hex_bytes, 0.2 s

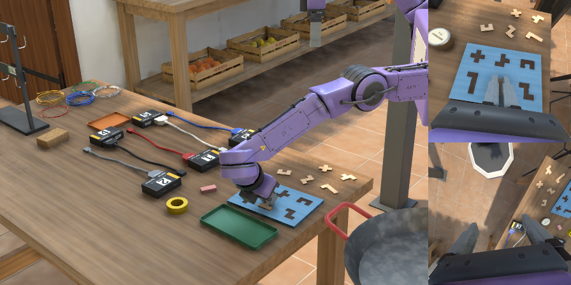R 266 502 1627, 0 100 0, -17 0 -99, 94. L 93 779 1217, 36 78 52, 78 6 -63, 11. Camera 809, -3 45 89, 100 6 0

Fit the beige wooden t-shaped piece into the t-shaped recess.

8008008008008008000007F18048037B57F67C4ECE
